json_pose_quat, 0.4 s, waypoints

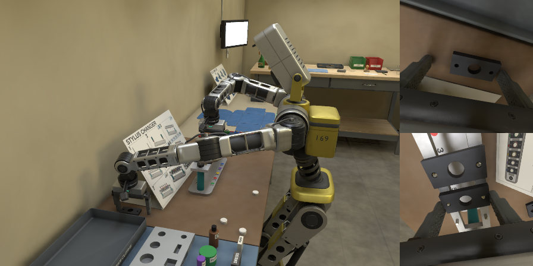R 387 -25 132, 0 -17 -98, 100 1 0, 73. L 584 393 16, 1 -17 -98, 100 6 0, 110. Base. Camera 63 1332 707, 26 -90 -35, -96 -27 0
{"right": {"position": [0.387, -0.025, 0.132], "rotation": [0.062, 0.701, 0.708, -0.062], "gripper": 0.073}, "left": {"position": [0.584, 0.393, 0.016], "rotation": [0.065, 0.683, 0.725, -0.059], "gripper": 0.110}, "base": [0.000, 0.000, 0.000]}

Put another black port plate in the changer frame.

{"right": {"position": [0.388, -0.025, 0.131], "rotation": [0.063, 0.701, 0.708, -0.063], "gripper": 0.063}, "left": {"position": [0.584, 0.394, 0.016], "gripper": 0.034}}
